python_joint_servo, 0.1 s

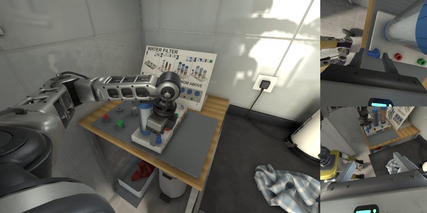R joints 60 60 -24 108 -56 90 -39, 387 -192 1177, 5 80 -59, 100 0 7, 110. L joints 66 63 -68 123 -101 106 159, 355 282 941, -5 16 -99, 98 22 -1, 53. Torso joints 418. Base. Head 41 35. Camera 107 57 1308, 62 53 -58, 65 -76 0
right.servo_j([1.055, 1.047, -0.422, 1.882, -0.983, 1.570, -0.689])
right.gripper.move(0.110)
left.servo_j([1.159, 1.094, -1.187, 2.139, -1.771, 1.844, 2.782])
left.gripper.move(0.053)
torso.move(0.418)
base.move(0.000, 0.000, 0.000)
head.move(0.707, 0.617)

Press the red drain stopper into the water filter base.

left.servo_j([1.209, 1.088, -1.155, 2.149, -1.709, 1.909, 2.788])
